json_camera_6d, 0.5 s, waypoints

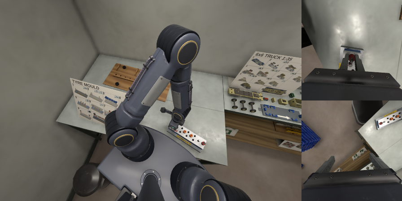R 558 211 362, 1 47 88, -62 -69 37, 110. L 145 153 750, -1 48 88, 50 -76 42, 18. Base. Head 35 61. Camera 1577, 0 -48 -88
{"right": {"position": [0.558, 0.211, 0.362], "rotation": [-0.784, 0.548, -0.290, -0.620, -0.690, 0.374], "gripper": 0.110}, "left": {"position": [0.145, 0.153, 0.750], "rotation": [-0.867, -0.440, 0.234, 0.499, -0.760, 0.416], "gripper": 0.018}, "base": [0.000, 0.000, 0.000], "head": [0.603, 1.073]}

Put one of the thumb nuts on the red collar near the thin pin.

{"right": {"position": [0.558, 0.211, 0.362], "rotation": [-0.784, 0.548, -0.290, -0.620, -0.689, 0.375], "gripper": 0.110}, "left": {"position": [0.145, 0.153, 0.749], "rotation": [-0.867, -0.439, 0.236, 0.498, -0.766, 0.407], "gripper": 0.040}, "base": [0.000, 0.000, 0.000], "head": [0.601, 1.071]}
